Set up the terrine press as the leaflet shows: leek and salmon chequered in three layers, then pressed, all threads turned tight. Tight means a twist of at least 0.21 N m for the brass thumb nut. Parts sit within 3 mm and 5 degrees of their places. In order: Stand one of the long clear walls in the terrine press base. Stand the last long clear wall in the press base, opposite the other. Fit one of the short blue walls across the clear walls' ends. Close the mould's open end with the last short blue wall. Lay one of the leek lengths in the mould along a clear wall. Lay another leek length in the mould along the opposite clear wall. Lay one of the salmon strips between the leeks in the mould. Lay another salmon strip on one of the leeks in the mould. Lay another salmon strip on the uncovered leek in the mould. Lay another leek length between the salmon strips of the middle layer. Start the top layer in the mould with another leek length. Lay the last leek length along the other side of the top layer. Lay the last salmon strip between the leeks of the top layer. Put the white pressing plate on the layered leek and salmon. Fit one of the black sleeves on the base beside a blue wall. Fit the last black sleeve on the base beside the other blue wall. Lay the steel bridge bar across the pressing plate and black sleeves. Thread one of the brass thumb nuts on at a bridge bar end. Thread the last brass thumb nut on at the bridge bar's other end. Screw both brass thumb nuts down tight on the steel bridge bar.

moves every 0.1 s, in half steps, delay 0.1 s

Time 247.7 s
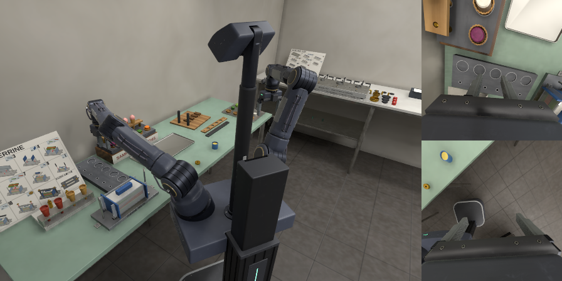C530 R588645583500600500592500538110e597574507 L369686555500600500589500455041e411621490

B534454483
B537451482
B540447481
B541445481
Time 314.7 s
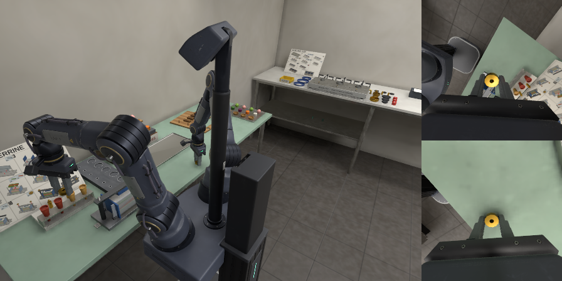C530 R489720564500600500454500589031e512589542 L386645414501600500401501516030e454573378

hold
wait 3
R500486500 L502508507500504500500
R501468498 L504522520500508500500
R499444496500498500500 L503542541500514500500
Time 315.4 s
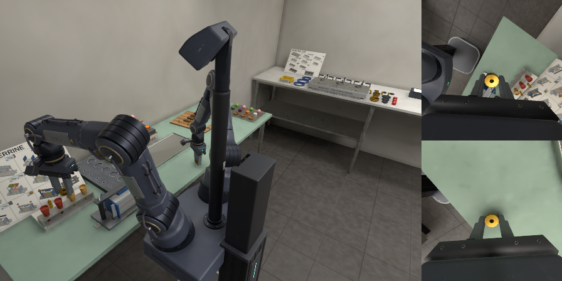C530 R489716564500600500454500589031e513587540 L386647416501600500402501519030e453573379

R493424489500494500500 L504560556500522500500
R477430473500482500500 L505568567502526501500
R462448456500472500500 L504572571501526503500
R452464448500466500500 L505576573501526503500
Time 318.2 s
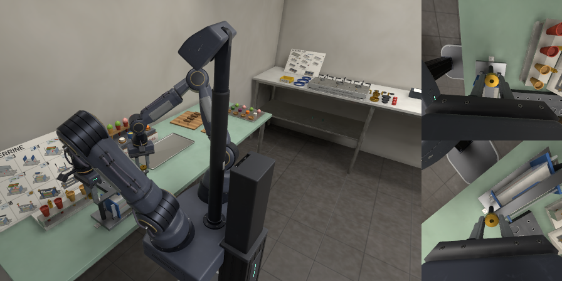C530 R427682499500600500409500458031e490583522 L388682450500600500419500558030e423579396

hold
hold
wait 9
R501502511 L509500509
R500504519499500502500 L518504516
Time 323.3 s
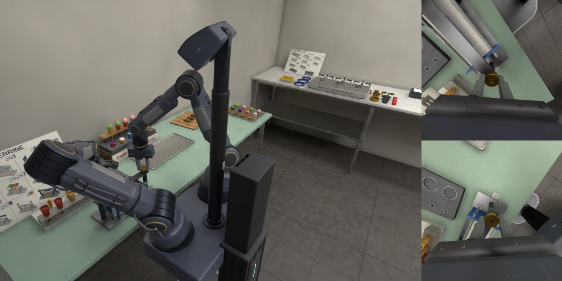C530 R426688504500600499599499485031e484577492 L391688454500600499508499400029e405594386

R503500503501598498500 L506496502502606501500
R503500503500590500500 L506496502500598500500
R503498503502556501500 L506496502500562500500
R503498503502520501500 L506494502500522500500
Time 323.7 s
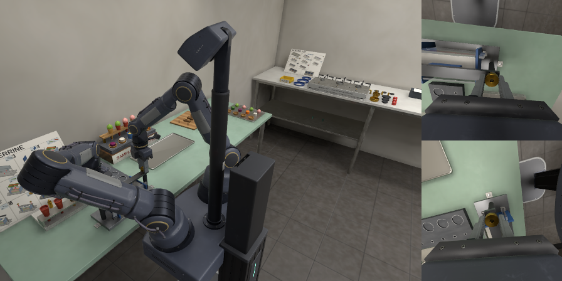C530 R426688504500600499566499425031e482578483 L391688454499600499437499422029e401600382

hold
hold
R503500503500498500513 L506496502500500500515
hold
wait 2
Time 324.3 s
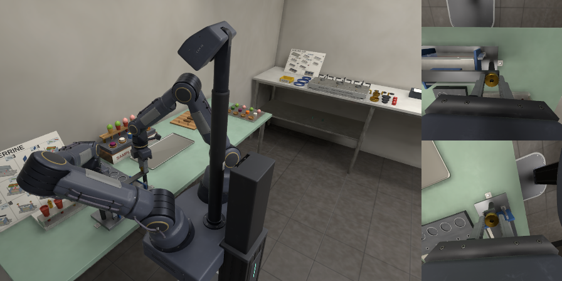C530 R426688504500600499565499424031e482578483 L391688454499600499436499423029e401600382

hold
hold
R503498499500492500500 L501498498500492500500
R503498499500458500500 L503498499500454500500
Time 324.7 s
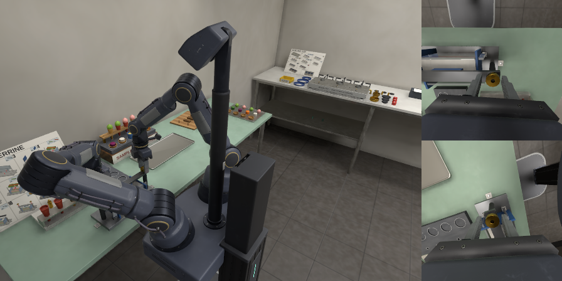C530 R426688504500600499567499426044e482578483 L391688454500600499438499422044e401600382

R504498499500420500500 L504498501500414500500e511484510
R504498501499404502500 L504498501500396500500
R504500501499400502500 L502498501500392500500
R503498499499398502500 L502498501502390501500
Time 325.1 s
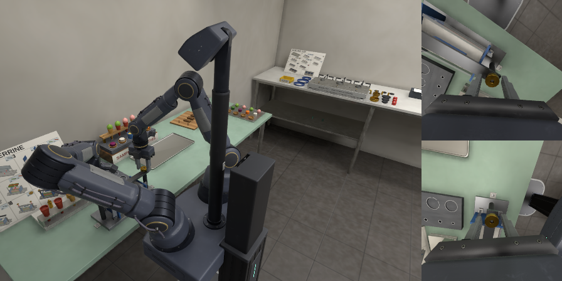C530 R426688504500600499599500484044e484577491 L391688454500600500506500400044e405595385

R503498499500400500500 L502498501499392502500
R502498501500402500500 L503498499500394500500e512484515
R502500501499400502500 L502498501500392500500
R503500499499402502500 L503498499500394500500
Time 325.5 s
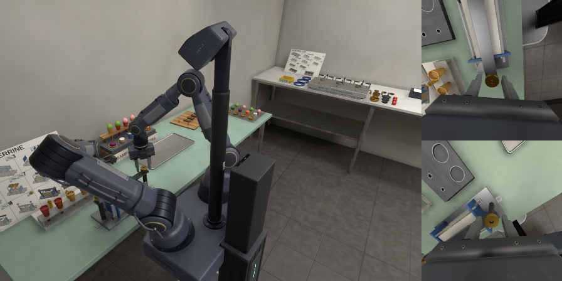C530 R426688504500600499588500548044e485577497 L391688454500600500570500429044e408591387

R504498499500400500500 L502498501499392502500
R504498501500400500500 L503500499500390500500
R502498501499398502500 L504498501500390500500e511490512
R502498501499400502500 L504498501500392500500
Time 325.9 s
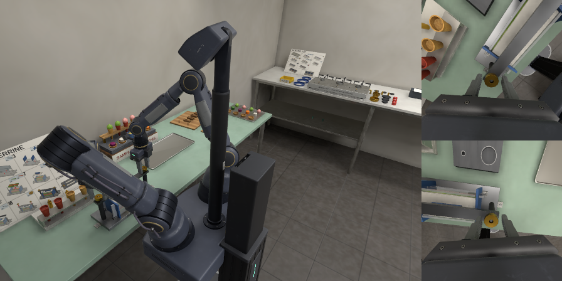C530 R426688504500600499521501598044e487578507 L391688454499600500599501512044e412587392

R503500499499400502500 L503498499500390500500
R503500499500400500500 L501498498499392502500
R503498499500400500500 L503498499499392502500
R502498501499398502500 L502498501502390501500
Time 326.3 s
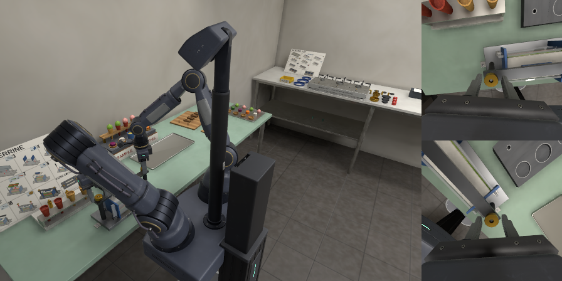C530 R426688504500600499447501585044e487580514 L391688454499600499557501582044e416584395

R502500501499402502500 L502500501502394501500e505494510
R503500499500400500500 L503500499500392500500
R503500499500398500500 L503500499500390500500
R502498501499400502500 L502498501500392500500
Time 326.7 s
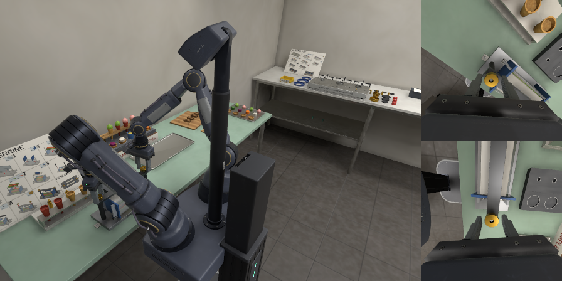C530 R426688504501600499403501525044e487583520 L391688454499600499479501598044e418582398

R502498501499400502500e501510522 L502496501500392500500
R503500499499402502500 L503498499499392502500
R503500499499400502500 L503500499499392502500
R504498499500398500500 L504498499502392501500
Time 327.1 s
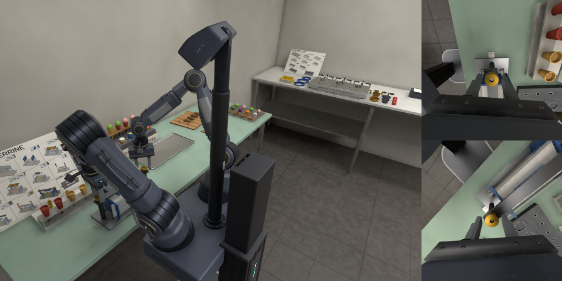C530 R426688504500600499413500451044e488585526 L391688454500600499414501551044e420580401

R503498499500404500500 L502498501502398501500e506496506
R502498501501428503500 L503498499500422500500
R501498503501454503500 L503496499500452500500
R502498501502478501500 L503496499500476500500
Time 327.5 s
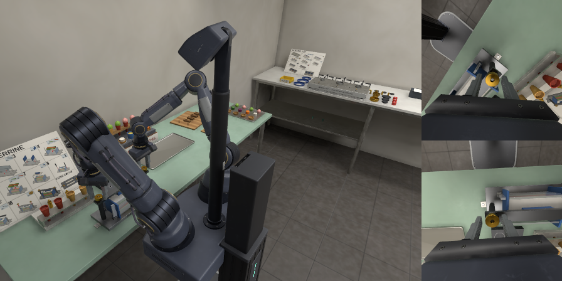C530 R427688504500600500452500412044e488588530 L391687454500600499400500494044e422579402

R503498499500494500500
hold
R502500501500500500460 L503498499502500501460
R503500499500500500460 L503498499502500501460
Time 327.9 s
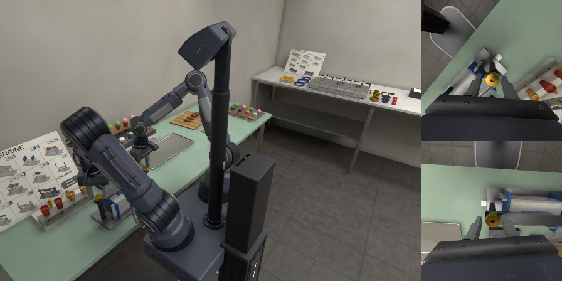C530 R427688504500600500455500411044e488588530 L392687454500600500400500491044e422579402

R503498499500502500460 L503498499500500500460
R503498499500502500462
L502500501500500500467
hold
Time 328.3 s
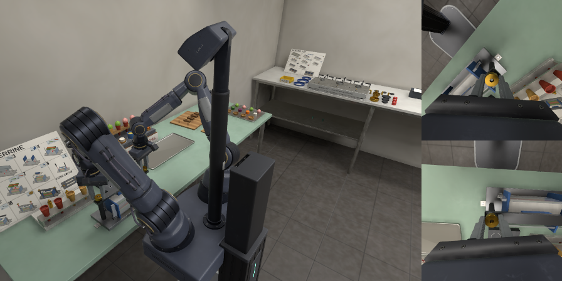C530 R426688504500600500455500411029e488588530 L391687454500600500400500491029e422579402

R503498503500506500500 L506500502500508500500
R503498503500540500500 L506500502500544500500
R503498503500578500500 L506500502500584500500
R503498503500594500500 L506500502500602500500
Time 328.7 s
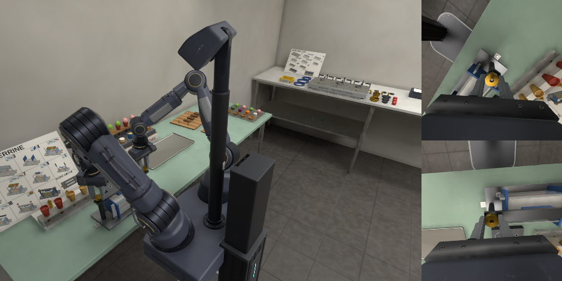C530 R426688504500600499431500428029e488587528 L391687454500600500402500522029e421579401

R503498503502598501500 L506500502500606500500
R503498503502596501500 L506498502500604500500
R503498503500598500500 L506498502500604500500e484510484
R503498503501596498500 L506498502500604500500
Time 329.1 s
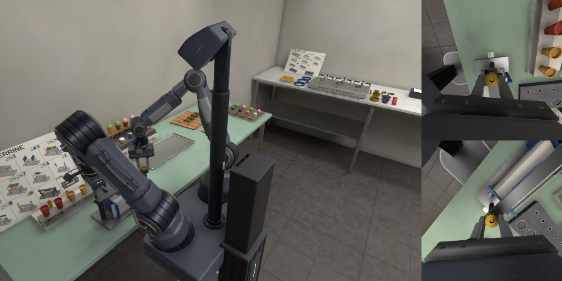C530 R426688504500600499400500493029e488583522 L391687454500600499447500585029e419581398

R503498503501596498500 L506498502500604500500
R503498503500598500500 L506498502500606500500
R503498503500598500500 L506498502500606500500
R503498503501598498500 L506498502500606500500
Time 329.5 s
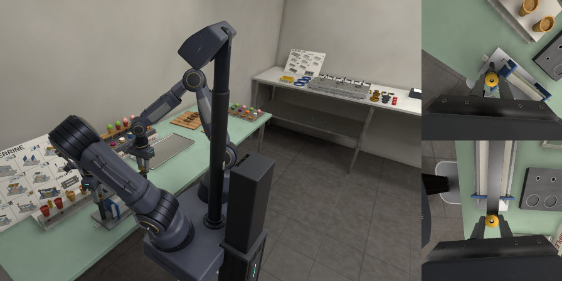C530 R426688504500600499420500561029e488581517 L391687454500600499522501598029e417583396

R503498503501598498500 L506498502500606500500
R503498503500598500500 L506498502500606500500e484514484
R503498503500596500500 L506498502500606500500
R503498503500596500500 L506498502500604500500
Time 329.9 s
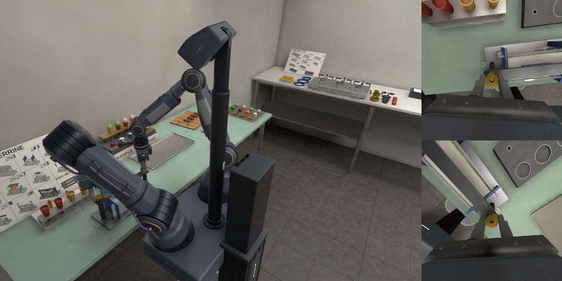C530 R426688504500600499481500598029e487579511 L391687454499600500585501553029e414585393

R503498503500598500500 L506498502501606498500
R503498503500596500500 L506498502500606500500
R503498503500598500500 L506498502500606500500
R503498503500596500500 L506498502501604498500e480520483
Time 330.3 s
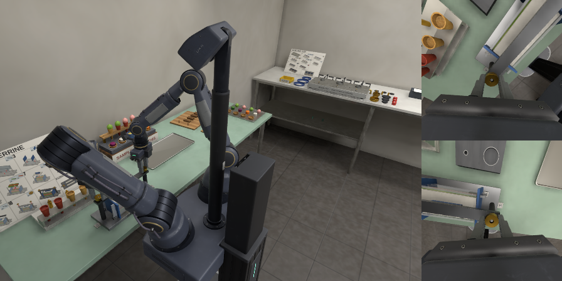C530 R426688504499600500551501586029e486578504 L391687454500600500598500478029e411587390

R503498503500598500500e492496460 L506498502500606500500
R503498503501598498500 L506498502500606500500
R503498503501598498500 L506496502501606498500
R503498503500598500500 L506496502501606498500
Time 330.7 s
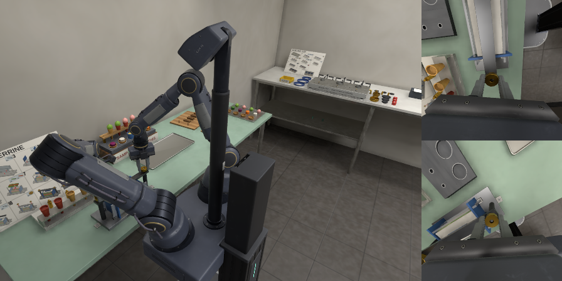C530 R426688504500600500595500530029e485577496 L391688454500600500554500416029e408591387

R503498503502598501500 L506496502502608501500e478526482
R503498503503598499500 L506496502502606501500
R503498503502598501500 L506496502501606498500
R503498503502596501500 L506496502500604500500
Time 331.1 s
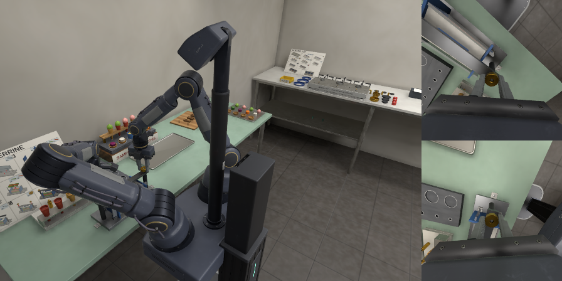C530 R426688504500600500591500459029e483577488 L391688454500600500478500402029e404596384

R503498503500592500500 L506496502502600501500
R503496503500556500500 L506496502500562500500e485522489
R503496503502520501500 L506496502500524500500
hold
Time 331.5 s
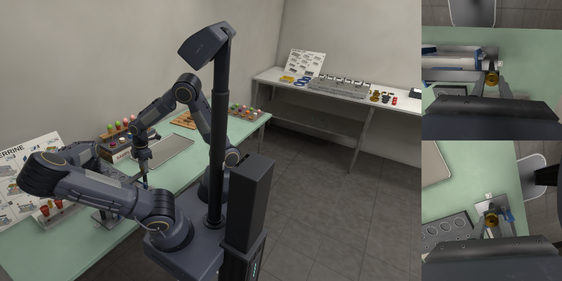C530 R426688504500600500565500424029e482578482 L391688454500600500436500423029e401600382

hold
R503496503500500500515 L506496502501500498515
hold
hold
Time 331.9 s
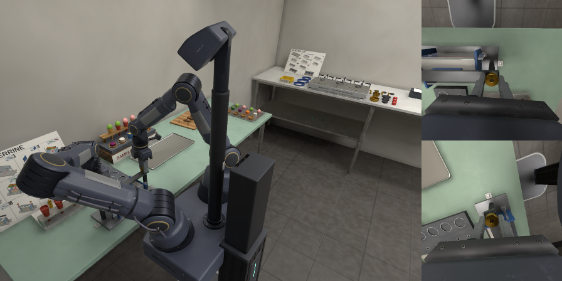C530 R426688504500600500565500424034e482578483 L391688454500600500436500423029e401601382

hold
hold
hold
R502500501500492500500 L502498501500494500500
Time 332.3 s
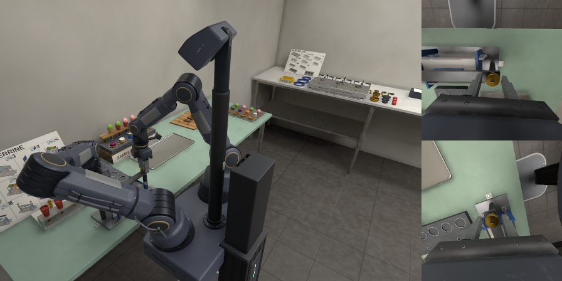C530 R426688504500600500565500424044e482578482 L392687454501600500436500423044e401601381

R504500501500454500500 L502498501500454500500
R504500501500414500500 L504498501500414500500
R504498499502394501500 L504498501499394502500
R503498499500392500500 L503498499500392500500
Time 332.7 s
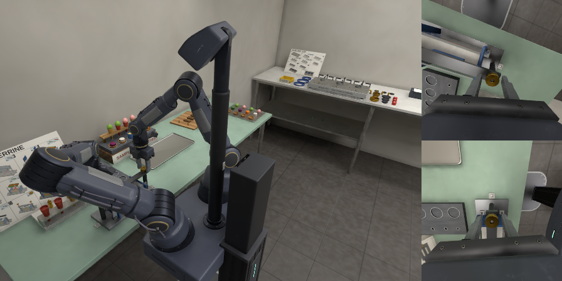C530 R427688504500600501595500469044e484577489 L392687454500600500485500401044e404596384

R503498499500392500500 L503498499500392500500e515480513
R502498501500392500500 L502500501500392500500
R502498501500392500500 L502498501500390500500
R502500501499392502500 L502498501500392500500
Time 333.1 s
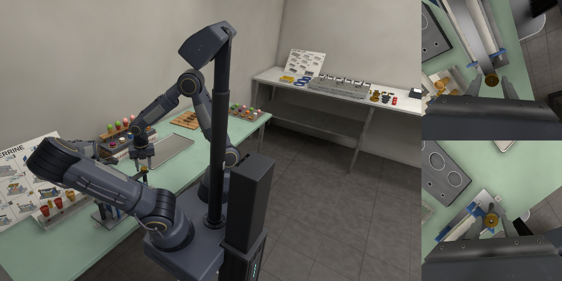C530 R426688504500600501588500548044e485577498 L391687454500600501562501422044e408591387

R503500499499392502500 L504498499500392500500
R503498499500392500500 L504498499498392499500
R502498501500392500500 L503498499498392499500e510490514
R502498501500392500500 L502498501500392500500
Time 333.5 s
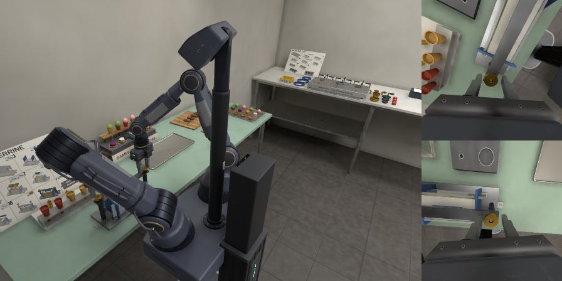C530 R426688504499600500523500597044e487578507 L392687454499600500600500493044e412587391

R503498499500394500500 L502498501500392500500
R503498499500392500500 L503498499500392500500
R504500501500392500500 L503500499500392500500
R502500501500390500500 L503500499500390500500
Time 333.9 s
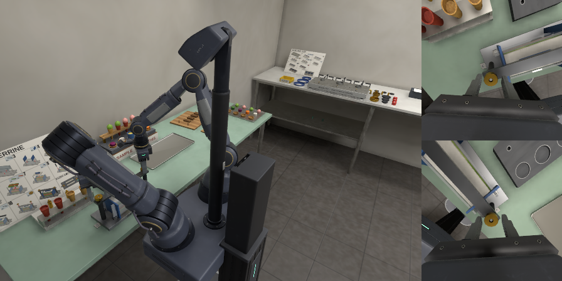C530 R427688504500600499445500583044e488580514 L392687454500600500573501569044e415584394

R503500499500392500500 L502498501500394500500e507494511
R503500499499392502500 L502498501500392500500
R503498499499394502500 L503498499500392500500
R504498501502394501500 L502498501500394500500
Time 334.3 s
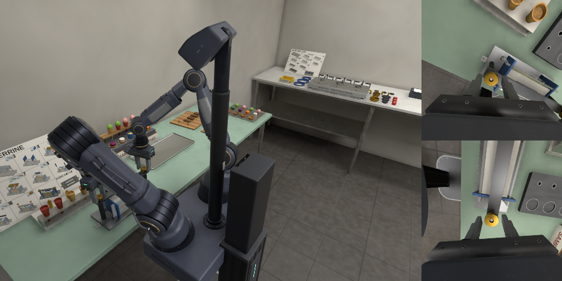C530 R427688504500600499401500516044e488583521 L392687454500600499499501600044e417582397

R502498501502392501500 L503498499500392500500
R503500499500392500500 L503498499500392500500
R503500499500392500500 L503498499500392500500e505494510
R502500501500392500500 L502500501500392500500
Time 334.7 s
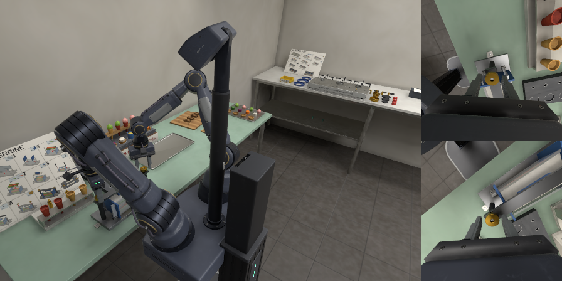C530 R427688504500600500422500438044e488586527 L392687454500600500426501567044e420580399

R502498501500394500500 L503500499499394502500
R502498501499396502500 L502498501499396502500
R502498501500422500500 L502498501500422500500
R503500499500452500500 L503500499500450500500
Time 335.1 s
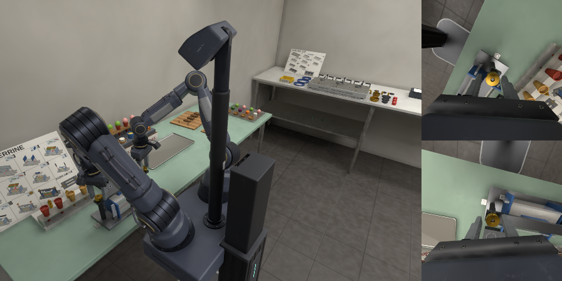C530 R427688504500600500477500403044e488589532 L392687454500600500400500507044e422579402

R501500498500478500500 L503502499500478500500
L503500499500494500500
hold
R502498501500500500460 L503498499500500500460
R502498501500500500460 L503498499500500500460
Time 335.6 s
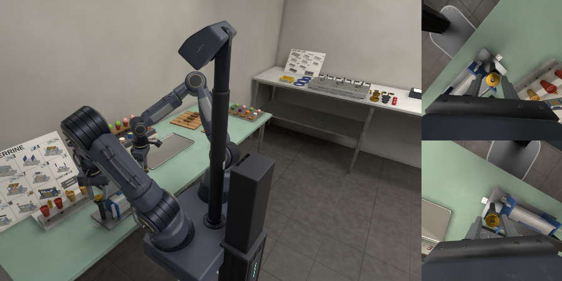C530 R426688504501600500492500400044e488590534 L392688454501600500400501491044e422579403

R503498499500500500460 L502498501500500500460
L500498500500500500465
R504498499500500500460 L506498500
R503498503500500500471
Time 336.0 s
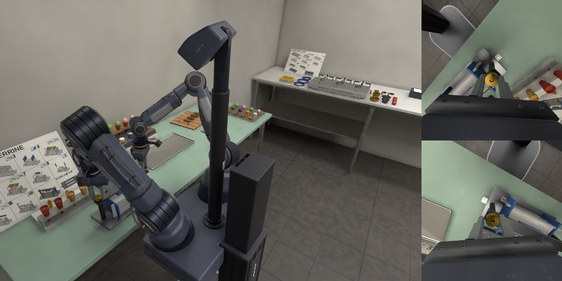C530 R426688504501600500493500400029e488590533 L391688454500600500400500491029e422579403

R503498503500508500500 L506498500500508500500
R503498503502544501500 L506498500500544500500
R503498503502584501500 L506498500500584500500e487510487
R503498503500600500500 L506498500500602500500
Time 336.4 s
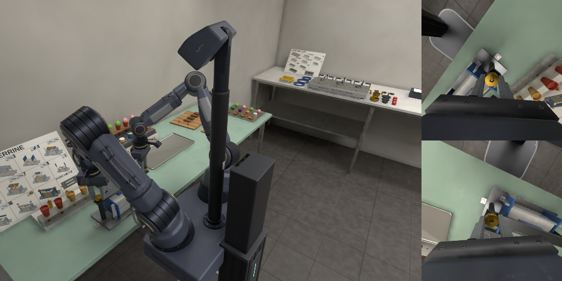C530 R426688504501600500479500402029e488590532 L391688454500600500400500504029e422579402

R503498503500606500500 L506498500500606500500
R503498503502606501500 L506498500500604500500
R503498503502606501500e499480466 L504498499500606500500
R503498503500604500500 L504498501500606500500
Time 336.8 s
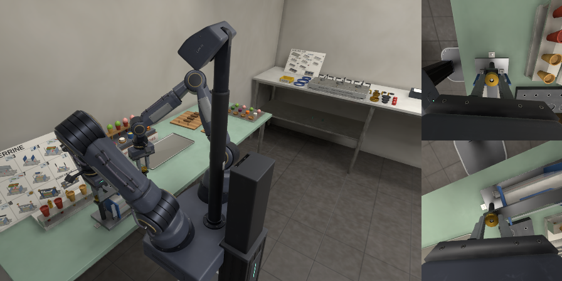C530 R426688504500600499412500453029e488585525 L391688454500600499439500579029e419581399

R503498503501604498500 L504498501500604500500
R503498503501604498500 L504498501500602500500
R503498503500606500500 L504498501500606500500e484512484
R503498503503606499500 L504498501500606500500
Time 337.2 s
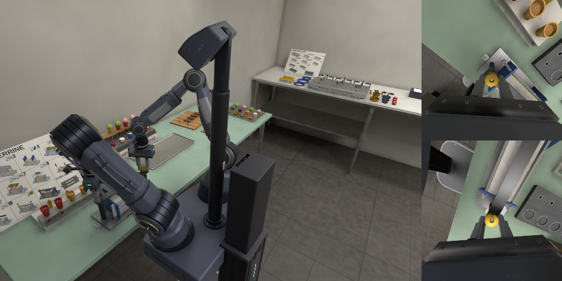C530 R426688504500600499402500519029e488583521 L391688454499600499503501600029e417582397

R503498503501606498500 L504498501500604500500
R503498503500606500500 L504498501500604500500
R503498503500602500500 L505498504500602500500
R503498503500606500500 L505498504500604500500e482516484
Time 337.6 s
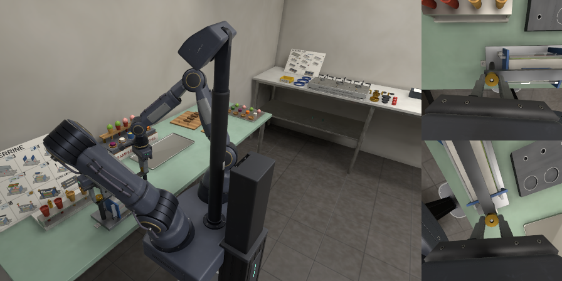C530 R426688504499600499453500588029e487580513 L391688453499600500579501561029e414585393

R503498503500604500500 L505498504500604500500
R503498503501606498500 L505498504500606500500
R503498505501604498500 L505498504500602500500
R503498505500604500500 L505496504500604500500
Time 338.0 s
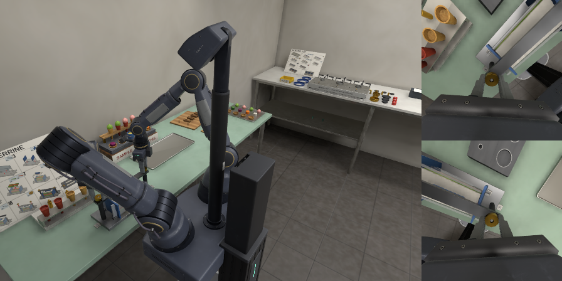C530 R426688504500600500529500596029e486578506 L391688453499600500599501487029e411588390

R503498505502604501500 L505496504500604500500
R503498505502604501500 L507496504500604500500e480520483
R503498505502606501500 L507496504503606499500
R503498505502604501500 L508496503503602499500
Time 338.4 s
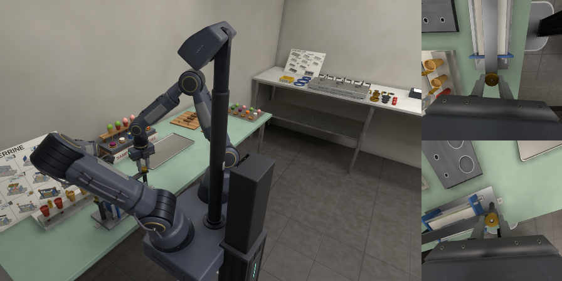C530 R426688504500600500588500547029e485577498 L391688454500600500561500420029e407592387

R503498505502604501500 L508496503500602500500
R503498505503606499500e487502449 L508496503500604500500
R503498505503606499500 L508496503500606500500
R504498506502604501500 L508496503501606498500e477532482
